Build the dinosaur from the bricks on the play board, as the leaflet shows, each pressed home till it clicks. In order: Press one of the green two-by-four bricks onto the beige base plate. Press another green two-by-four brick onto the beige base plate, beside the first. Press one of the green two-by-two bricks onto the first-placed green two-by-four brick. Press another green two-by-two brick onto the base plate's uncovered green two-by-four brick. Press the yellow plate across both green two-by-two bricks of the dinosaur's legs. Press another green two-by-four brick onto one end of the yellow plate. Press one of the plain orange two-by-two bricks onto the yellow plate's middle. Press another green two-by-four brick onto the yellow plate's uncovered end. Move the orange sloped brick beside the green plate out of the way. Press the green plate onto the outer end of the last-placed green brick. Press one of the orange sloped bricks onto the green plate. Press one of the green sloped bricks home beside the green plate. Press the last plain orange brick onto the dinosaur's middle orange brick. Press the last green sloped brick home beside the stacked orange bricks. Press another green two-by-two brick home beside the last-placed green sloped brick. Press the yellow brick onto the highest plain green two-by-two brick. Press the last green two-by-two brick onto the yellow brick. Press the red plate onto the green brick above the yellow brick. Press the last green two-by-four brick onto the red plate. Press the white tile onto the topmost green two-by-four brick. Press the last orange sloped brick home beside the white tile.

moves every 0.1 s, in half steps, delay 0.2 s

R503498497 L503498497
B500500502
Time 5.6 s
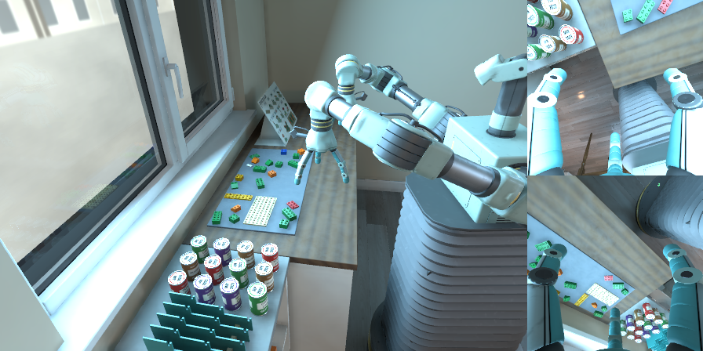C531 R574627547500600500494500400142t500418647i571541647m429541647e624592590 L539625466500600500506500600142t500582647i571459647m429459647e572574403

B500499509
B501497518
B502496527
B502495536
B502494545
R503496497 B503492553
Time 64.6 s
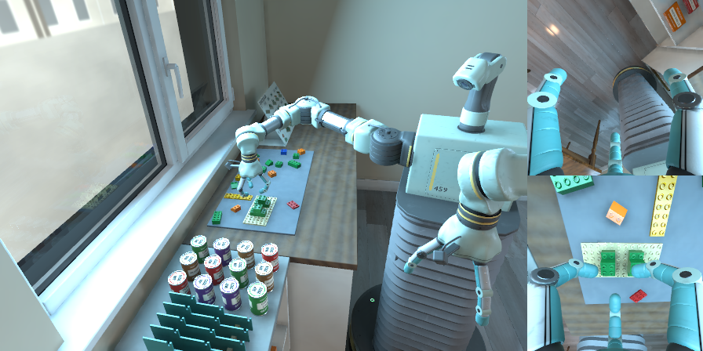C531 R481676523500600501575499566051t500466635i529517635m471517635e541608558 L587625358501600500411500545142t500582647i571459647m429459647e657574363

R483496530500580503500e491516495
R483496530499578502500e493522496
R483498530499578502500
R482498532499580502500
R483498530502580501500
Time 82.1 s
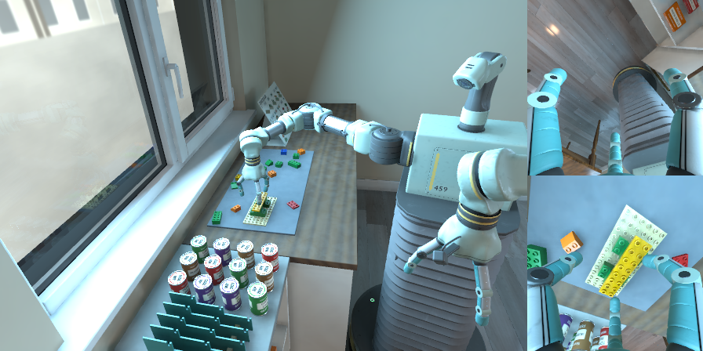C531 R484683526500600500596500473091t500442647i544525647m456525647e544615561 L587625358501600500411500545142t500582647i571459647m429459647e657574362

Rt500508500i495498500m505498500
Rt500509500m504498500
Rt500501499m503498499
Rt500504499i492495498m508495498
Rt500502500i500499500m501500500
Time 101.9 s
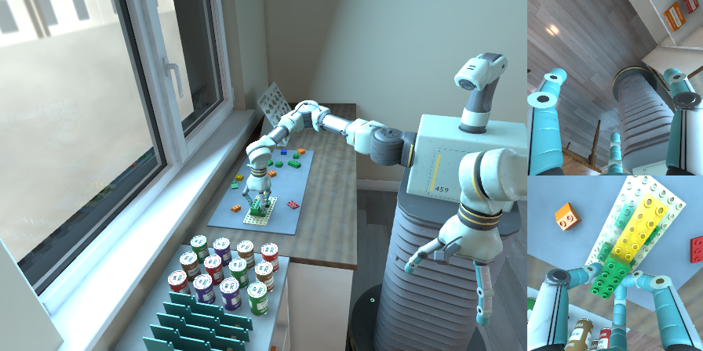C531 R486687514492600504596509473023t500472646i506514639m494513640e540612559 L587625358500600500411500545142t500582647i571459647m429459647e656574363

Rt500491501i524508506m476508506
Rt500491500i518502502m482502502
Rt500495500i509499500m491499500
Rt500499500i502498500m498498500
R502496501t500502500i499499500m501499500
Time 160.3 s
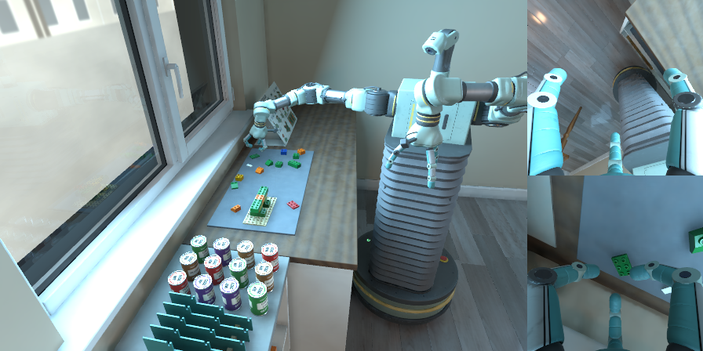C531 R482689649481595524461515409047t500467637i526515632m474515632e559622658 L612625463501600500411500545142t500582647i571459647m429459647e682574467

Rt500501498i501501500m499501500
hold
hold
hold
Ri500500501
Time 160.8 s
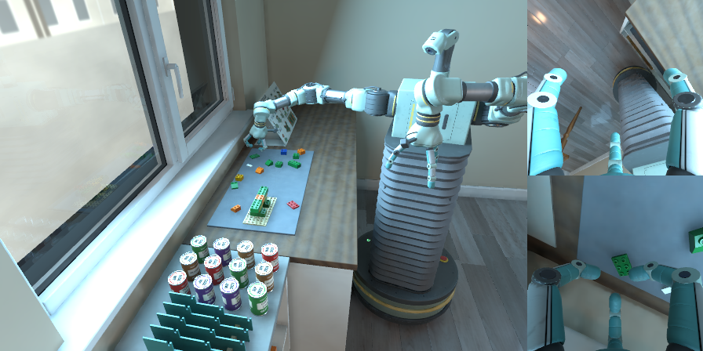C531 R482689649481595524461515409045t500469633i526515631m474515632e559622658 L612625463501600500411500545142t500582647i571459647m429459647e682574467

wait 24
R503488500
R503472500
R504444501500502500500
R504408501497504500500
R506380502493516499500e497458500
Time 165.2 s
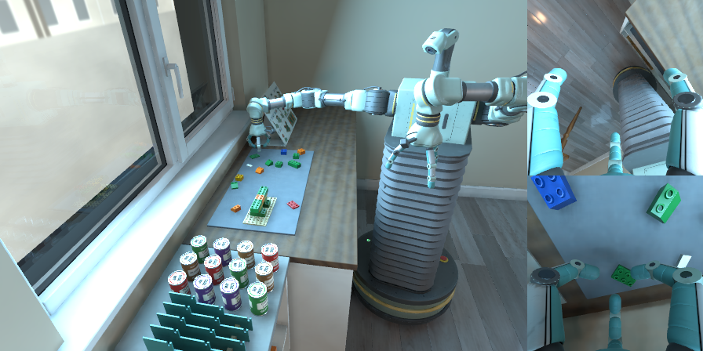C531 R486692650501600500414501450048t500468633i527516633m472516632e556627655 L612625463501600500411500545142t500582647i571459647m429459647e682574467

hold
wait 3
Rt500498502i502501502m499501503
Rt500491507i511506509m489506510
Rt500475514i527515515m474515515
Rt500457511i535520511m466520511
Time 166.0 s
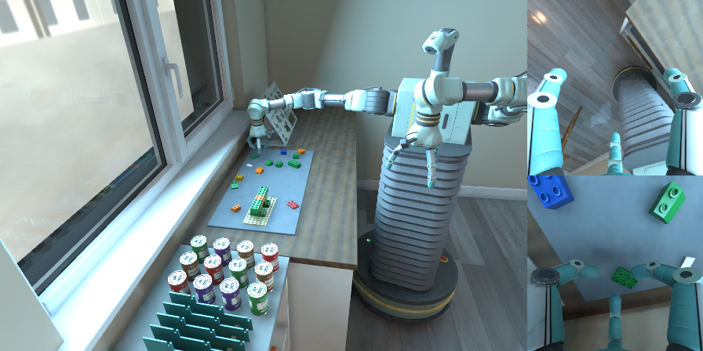C531 R486694650500600500414500450049t500468633i528516633m472516633e556628655 L612625463501600500411500545142t500582647i571459647m429459647e682574467

Rt500465506i530518504m470517504
Ri517510499
Rt500491499i508505499m492504499
hold
Rt500496499
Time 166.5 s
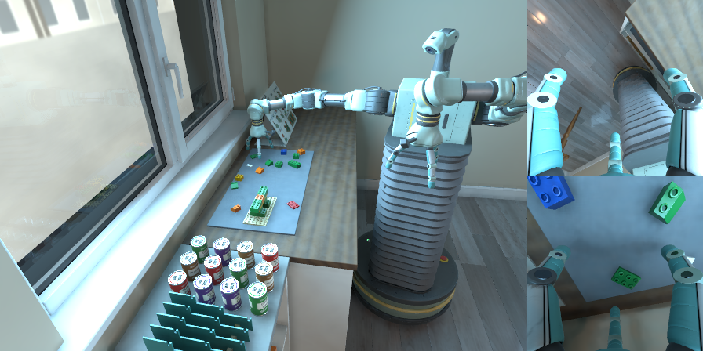C531 R486694650500600500414500450142t500422648i569540647m431540647e556628655 L612625463501600500411500545142t500582647i571459647m429459647e682574467

hold
Rt500510500i492495500m507496500
Rt500513500i489494500m511494500
Rt500511499
Rt500507499i492495499m508496499
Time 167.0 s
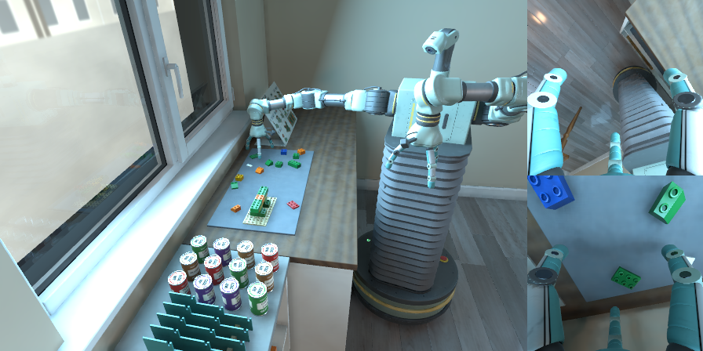C531 R486694650500600500414500450137t500424647i566538648m434538648e556628655 L612625463501600500411500545142t500582647i571459647m429459647e682574467

Rt500506500i491495499m509495499
Rt500505500i491495499m509495499
Rt500506500i490494500m510494500
Rt500507500i489494500m511494500
Rt500508500i489494500m511494500
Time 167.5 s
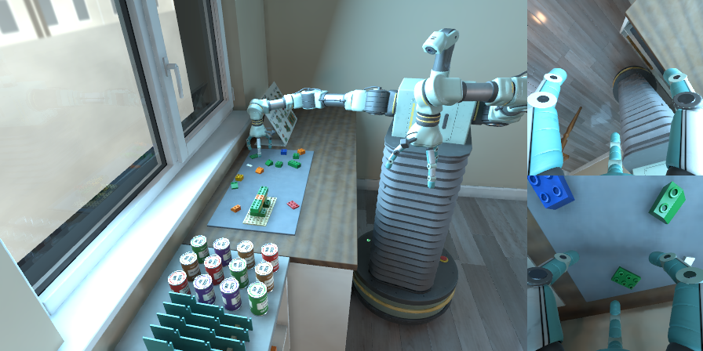C531 R486694650500600500414500450106t500436647i552530646m448530646e556628655 L612625463501600500411500545142t500582647i571459647m429459647e682574467

Rt500508500i490494500m511494500
Rt500508500i490494500m510494500
Rt500508500i490494500m510494500
Rt500508500i490494500m510494500
Rt500512500i496497500m504498500
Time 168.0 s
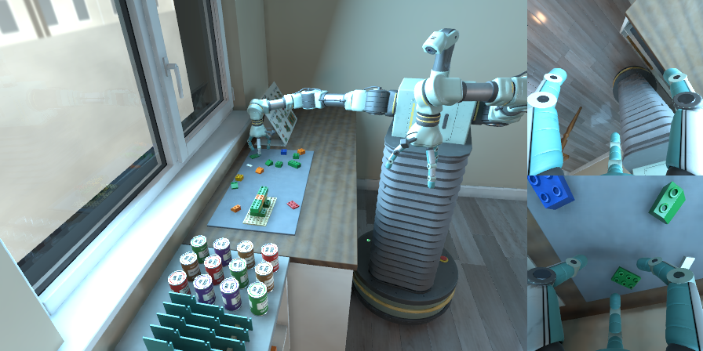C531 R486694650500600500414500450074t500449647i536521647m464521646e556628655 L612625463501600500411500545142t500582647i571459647m429459647e682574467

Rt500512500i496497500m504498500
Rt500512500i497498500m503498500
Rt500501499i496498499m504497499
Rt500505498i490494497m510494497
Rt500502500i498499500m501499500
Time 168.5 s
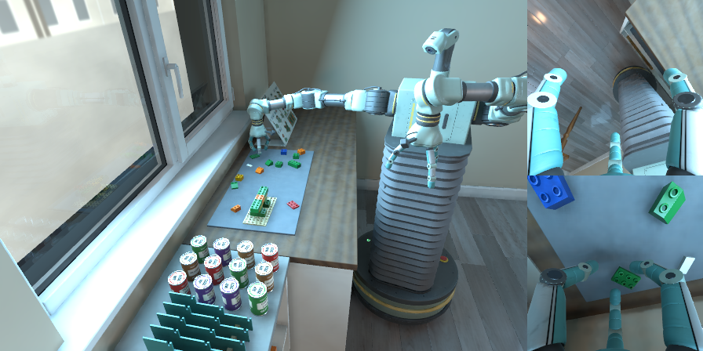C531 R486694650500600500414500450049t500466647i528516646m473516646e556628655 L612625463501600500411500545142t500582647i571459647m429459647e682574467

Rt500508499i494497498m505497498
Rt500500501i505503502m495503502
Rt500500501
hold
hold
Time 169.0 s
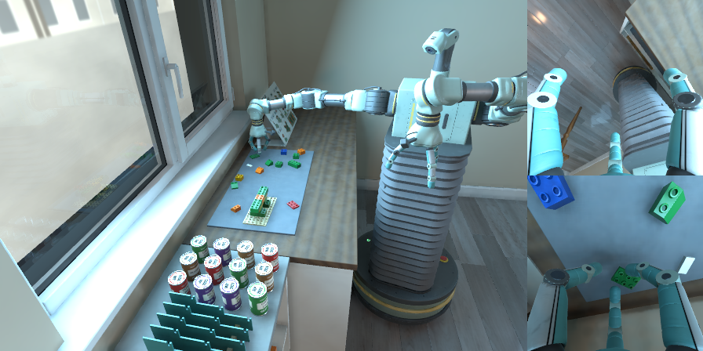C531 R486694650500600500414500450041t500469646i524514646m476514646e556628655 L612625463501600500411500545142t500582647i571459647m429459647e682574467

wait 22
R503488500
R503472500
R503440500
R503402500
R502370501502496501500e497442503
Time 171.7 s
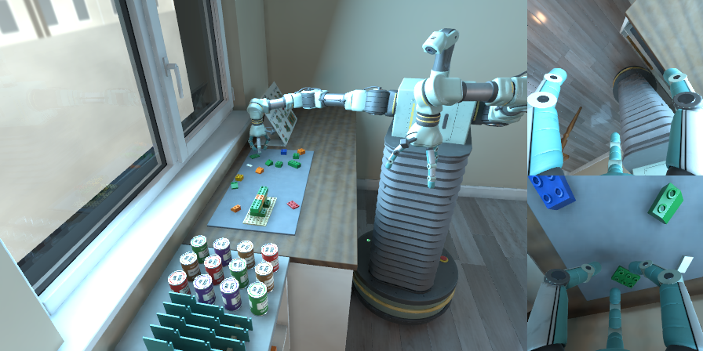C531 R486692650500600500414500450046t500469647i527515647m473515647e556628655 L612625463501600500411500545142t500582647i571459647m429459647e682574467

R498354499505490504500e494436501
R492364494511474506500
R485392487520456511500
R476434483528436513500
R469476477535422513500
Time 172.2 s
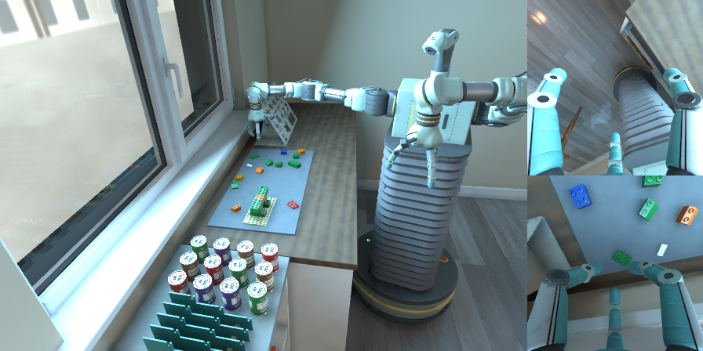C531 R485669650498600503417500444046t500469647i527515647m473515647e557618656 L612625463501600500411500545142t500582647i571459647m429459647e682574467

R468520479537420512500
R471562482535428511500
R479596488528444507500e494536495 Le493502502
R489616491519464505500e491546492
R497612495e494546492
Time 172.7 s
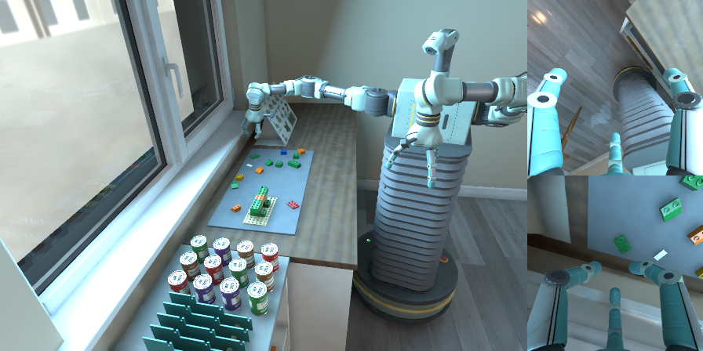C531 R479669647485597520451510414046t500469647i527515647m473515647e556613655 L612625462501600500411500545142t500582647i571459647m429459647e682574467

R500592497504492501500e490538490
R503560500
R503532500
hold
hold
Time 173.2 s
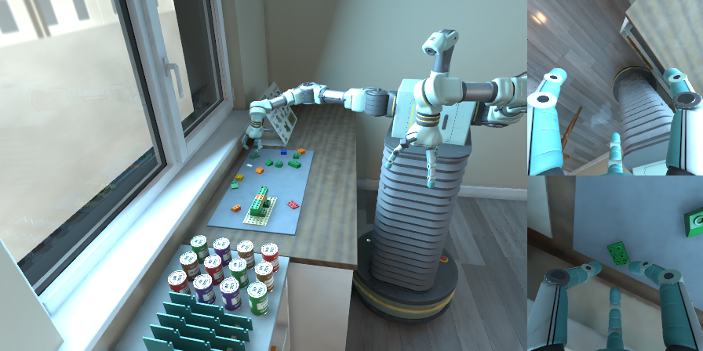C531 R478688646481595525461516409046t500469647i527515647m473515647e555621654 L612626463501600500411500545142t500582647i571459647m429459647e682574467

hold
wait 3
R503498503t500505500i495497500m505497500
R503500503
R502506504t500505500i495497500m505497500
R501508506t500505500i495497500m505497500
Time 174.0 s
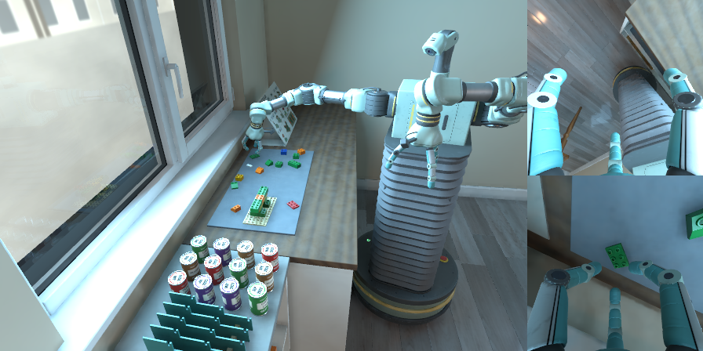C531 R478689646481595524461516409044t500470647i526515647m474515647e555621654 L612625463501600500411500545142t500582647i571459647m429459647e682574468

R498512506t500505500i495497500m505497500
R496512507t500505500i495497500m505497500
R496514507t500505500i495497500m505497500
R498514509t500505500i495497500m505497500
R499514507t500505500i495497500m505497500
